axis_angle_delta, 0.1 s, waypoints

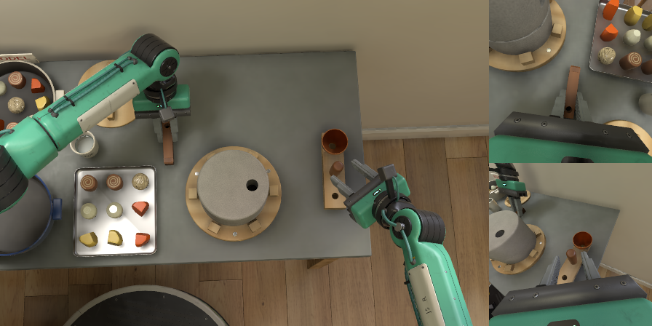R 567 -371 100, 50 57 -66, 75 -66 0, 42. L 592 4 15, -48 -13 -87, -27 96 1, 19. Base. Camera 278 -223 1348, 21 4 -98, 20 -98 0

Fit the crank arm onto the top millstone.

right position: 0.0 0.0 0.0; rotation: -0.19 -0.08 0.98 0.6
left position: 0.0 0.0 0.9; rotation: 0.12 -0.85 0.51 0.1; gripper: 1.0
base: 0.0 0.0 0.0
